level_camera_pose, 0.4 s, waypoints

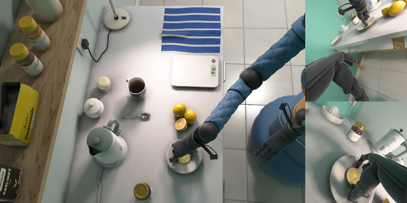R -17 1276 291, 0 100 0, -97 0 -25, 32, tips 17 13 111, 27 79 112, 6 44 74, -13 40 66. L 341 1270 319, 0 100 0, 77 0 64, 96, tips 17 13 122, 29 -106 123, 6 -107 125, -18 -107 121. Camera 1287, -11 91 39, 99 12 0
R496819323500600500403500475032t500500500i500500500m500500500r500500500 L585817330500600500577500564096t500500500i500500500m500500500r500500500

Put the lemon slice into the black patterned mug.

R496819323500600500403499475016t500504499i500496499m500500496r500500496 L585818330500600500577500564096
